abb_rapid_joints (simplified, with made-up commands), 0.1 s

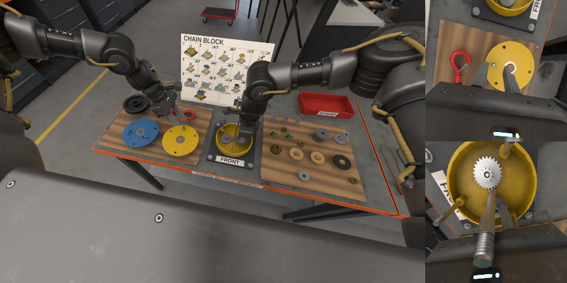R joints 96 4 -114 97 -66 3 -87, 483 -45 44, 0 0 -100, 100 -2 0, 19. L joints 107 45 -124 112 -43 13 -114, 485 227 103, -1 -41 -91, -100 3 0, 32. Torso joints 797. Base. Camera 117 13 589, 51 10 -86, 19 -98 0
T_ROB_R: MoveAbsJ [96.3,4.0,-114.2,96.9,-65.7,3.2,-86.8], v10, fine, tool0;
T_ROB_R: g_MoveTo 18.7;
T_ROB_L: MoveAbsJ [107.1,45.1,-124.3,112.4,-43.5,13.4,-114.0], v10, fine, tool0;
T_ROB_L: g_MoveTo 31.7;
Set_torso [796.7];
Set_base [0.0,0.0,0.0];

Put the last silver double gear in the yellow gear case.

T_ROB_R: MoveAbsJ [95.4,3.9,-114.6,96.3,-65.2,2.4,-87.2], v80, fine, tool0;
T_ROB_R: g_MoveTo 8.7;
T_ROB_L: MoveAbsJ [107.1,45.1,-124.3,112.5,-43.5,13.4,-114.0], v10, fine, tool0;
